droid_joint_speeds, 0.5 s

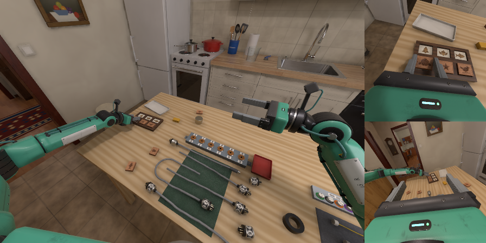R joints 32 45 -14 130 -91 47 -8, 524 -135 324, 44 89 -7, 89 -45 -8, 110. L joints 60 61 -74 85 67 -22 -169, 765 406 37, 79 -28 -54, -33 -94 0, 44. Torso joints 571. Camera 139 12 571, 76 10 -65, 13 -99 0

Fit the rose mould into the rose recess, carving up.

[0.00, 0.00, 0.00, 0.00, 0.00, 0.00, 0.00, 0.00, -0.01, -0.01, 0.00, -0.01, -0.01, 0.02, 0.00, 0.46, 0.000]
